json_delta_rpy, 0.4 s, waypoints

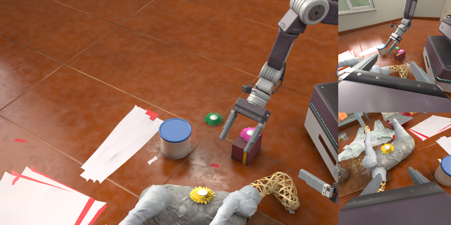R 562 -10 200, 58 51 -63, 62 -78 -6, 88. L 411 270 342, 26 -89 -38, -94 -14 -31, 110. Camera 905 930 1287, -10 -72 -69, -98 17 -4

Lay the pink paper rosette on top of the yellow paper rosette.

{"right": {"position": {"x": -103.7, "y": -120.1, "z": -43.3}, "rotation": {"roll": -5.5, "pitch": 2.4, "yaw": 6.1}}, "left": {"position": {"x": 0.1, "y": -0.2, "z": 0.0}, "rotation": {"roll": 0.1, "pitch": 0.0, "yaw": 0.0}}}
